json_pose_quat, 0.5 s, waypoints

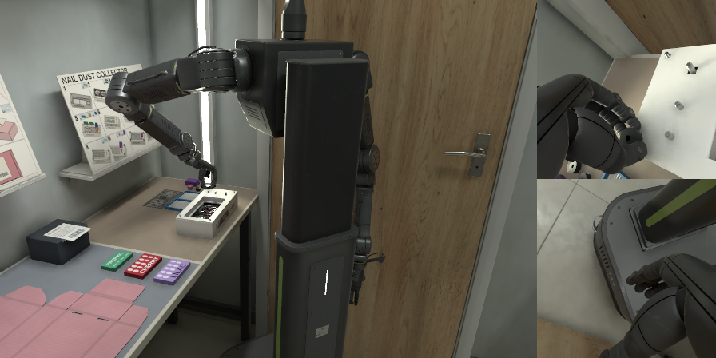R -1 -291 511, 29 -49 -82, -41 71 -57, 81, tips 13 -10 103, 18 89 104, 3 90 105, -11 90 102, -24 88 86. L 426 113 835, 1 1 -100, -18 98 1, 12, tips 15 -27 104, 20 -51 105, 5 -53 105, -8 -34 48, -18 -34 44. Base. Camera -882 588 1400, 81 -46 -36, -48 -88 2
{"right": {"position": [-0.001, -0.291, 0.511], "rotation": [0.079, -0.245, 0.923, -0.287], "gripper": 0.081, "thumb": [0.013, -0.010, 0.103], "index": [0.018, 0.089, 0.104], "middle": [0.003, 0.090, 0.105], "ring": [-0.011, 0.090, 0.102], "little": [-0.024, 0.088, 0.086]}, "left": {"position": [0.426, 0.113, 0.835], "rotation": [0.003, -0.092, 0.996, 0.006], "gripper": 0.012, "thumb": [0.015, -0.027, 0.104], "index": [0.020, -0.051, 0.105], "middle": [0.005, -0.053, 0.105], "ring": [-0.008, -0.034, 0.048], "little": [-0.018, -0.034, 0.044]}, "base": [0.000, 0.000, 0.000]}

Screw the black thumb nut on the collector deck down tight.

{"right": {"position": [0.000, -0.291, 0.511], "rotation": [0.078, -0.245, 0.923, -0.288]}, "left": {"position": [0.428, 0.113, 0.835], "rotation": [0.000, 0.342, 0.940, 0.002], "gripper": 0.000, "thumb": [0.011, -0.038, 0.101], "index": [0.019, -0.045, 0.103], "middle": [0.005, -0.046, 0.102], "ring": [-0.009, -0.035, 0.047], "little": [-0.018, -0.035, 0.043]}}
